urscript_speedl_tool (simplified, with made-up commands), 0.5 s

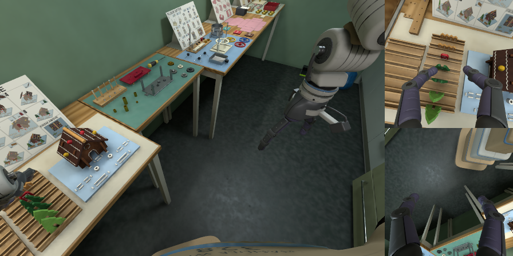R 247 362 277, 0 100 0, -93 0 -37, 123, tips 0 -70 146, 0 70 147. L -547 531 200, -53 81 27, 31 -11 94, 52, tips 0 37 146, 0 -31 147. Base. Camera 673, 0 76 65, 100 0 0

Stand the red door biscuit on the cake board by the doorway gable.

right: speedl(in_tool([0.000, 0.001, 0.000, 0.00, 0.00, 0.00]), a=5)
right: rq_move(7)
right: set_thumb([0.000, 0.000, 0.000])
right: set_index([0.000, 0.000, 0.000])
left: speedl(in_tool([0.010, -0.032, 0.101, -0.08, 0.18, 0.41]), a=5)
left: rq_move(165)
left: set_thumb([0.000, -0.016, -0.001])
left: set_index([0.000, 0.000, 0.000])
set_base([0.000, 0.000, 0.000])
